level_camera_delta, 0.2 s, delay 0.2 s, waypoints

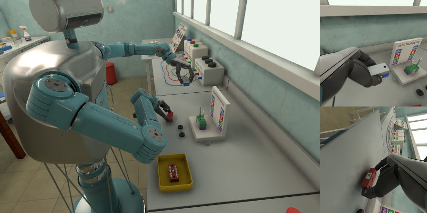R 18 535 796, 64 77 -8, 13 0 99, 40, tips 15 9 125, 15 84 126, 7 44 69. L 112 395 913, 5 77 -64, -100 0 -8, 25, tips 15 -26 125, 21 -66 126, 4 -67 125. Base. Camera 561, -3 51 86, 100 6 0

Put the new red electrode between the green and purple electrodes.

R520440480500500500486t501518498i501483499m500500497 L500500501499500500485t502484495i499512497m500503499 B500500500
